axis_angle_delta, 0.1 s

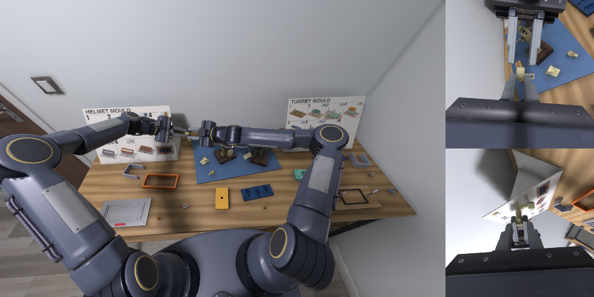R 579 54 218, 51 79 -34, -77 23 -60, 26. L 600 90 206, 20 -80 -57, -77 23 -59, 15. Base. Camera 49 -11 743, 62 -10 -78, -15 -99 0

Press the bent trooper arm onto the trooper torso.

right position: -1.7 -2.4 -0.1; rotation: -0.96 0.16 -0.22 3.5
left position: -0.1 -0.5 0.0; rotation: 0.48 0.72 0.50 2.0; gripper: 0.0
base: 0.0 0.0 0.0
